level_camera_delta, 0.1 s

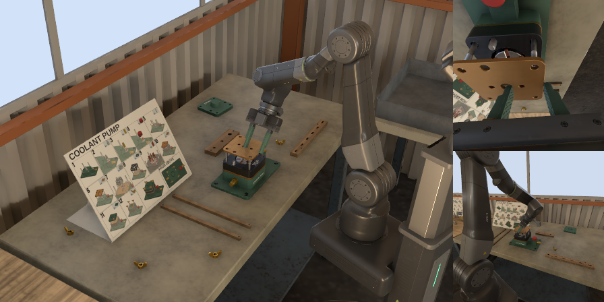R 108 1024 1573, -34 82 -46, 85 6 -52, 48. Base. Camera 1169, 1 55 83, 100 -1 0

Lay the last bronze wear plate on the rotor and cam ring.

R500511500500500501490 B500500500
